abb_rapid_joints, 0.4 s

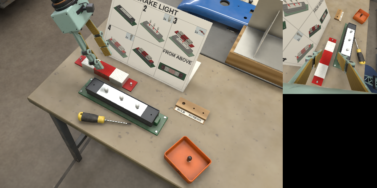R joints -8 45 103 -43 43 -59, 811 -46 113, 4 -47 -88, -98 -21 7, 70. Torso joints 148. Camera 286 -509 890, 49 26 -83, 51 -86 3
MoveAbsJ [-8.3,44.7,103.3,-43.4,42.9,-59.4], vmax, fine, tool0;
g_MoveTo 70.1;
Set_torso [147.8];

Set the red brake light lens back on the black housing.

MoveAbsJ [-9.8,47.3,99.4,-41.8,47.4,-47.5], vmax, fine, tool0;
